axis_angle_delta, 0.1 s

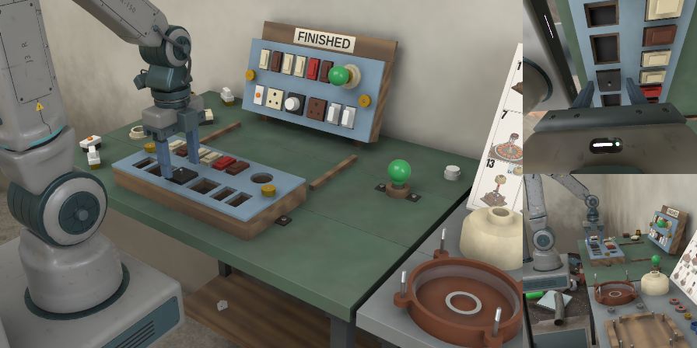R 325 22 72, 0 -1 -100, 100 0 0, 59. Camera -325 -735 565, 67 58 -47, 64 -77 -4

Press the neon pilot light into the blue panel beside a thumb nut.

position: 0.4 3.9 2.0; rotation: 0.01 -0.11 0.99 0.3
